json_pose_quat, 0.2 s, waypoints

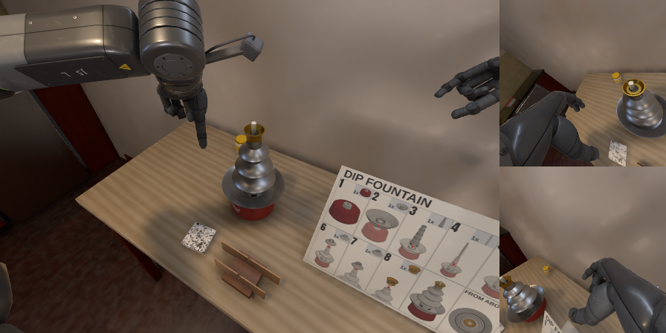R 539 -286 443, -1 67 -75, 100 2 0, 40, tips 15 8 124, 15 84 125, 6 44 74, -10 40 66, -21 39 60. L 429 196 391, 1 0 -100, -86 -52 0, 80, tips 15 1 124, 23 -94 126, 6 -94 125, -10 -40 66, -21 -39 60. Base. Head 11 45. Camera 72 15 661, 70 14 -70, 20 -98 0
{"right": {"position": [0.539, -0.286, 0.443], "rotation": [0.255, -0.654, -0.667, -0.249], "gripper": 0.040, "thumb": [0.015, 0.008, 0.124], "index": [0.015, 0.084, 0.125], "middle": [0.006, 0.044, 0.074], "ring": [-0.010, 0.040, 0.066], "little": [-0.021, 0.039, 0.060]}, "left": {"position": [0.429, 0.196, 0.391], "rotation": [0.001, -0.871, 0.492, -0.004], "gripper": 0.080, "thumb": [0.015, 0.001, 0.124], "index": [0.023, -0.094, 0.126], "middle": [0.006, -0.094, 0.125], "ring": [-0.010, -0.040, 0.066], "little": [-0.021, -0.039, 0.060]}, "base": [0.000, 0.000, 0.000], "head": [0.200, 0.780]}

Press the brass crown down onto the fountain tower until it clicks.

{"right": {"position": [0.540, -0.285, 0.443], "rotation": [0.256, -0.650, -0.672, -0.245], "thumb": [0.015, 0.009, 0.124], "ring": [-0.010, 0.040, 0.065]}, "left": {"position": [0.398, 0.222, 0.391], "rotation": [0.000, -0.871, 0.492, 0.000], "little": [-0.022, -0.040, 0.059]}, "head": [0.197, 0.779]}
